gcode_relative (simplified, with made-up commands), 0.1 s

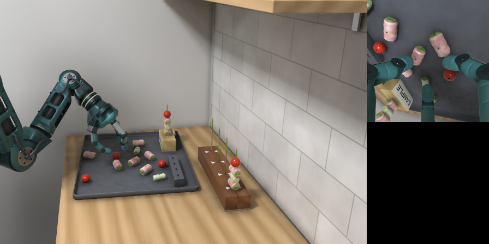R 424 177 82, 37 6 -93, -59 78 -19, 46, tips 0 -31 153, 27 16 152, -27 15 153. Base. Camera 355 -980 587, 22 91 -35, 97 -24 1

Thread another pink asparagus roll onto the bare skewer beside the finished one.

G91 G1 X-0.1 Y-0.7 Z-2.2
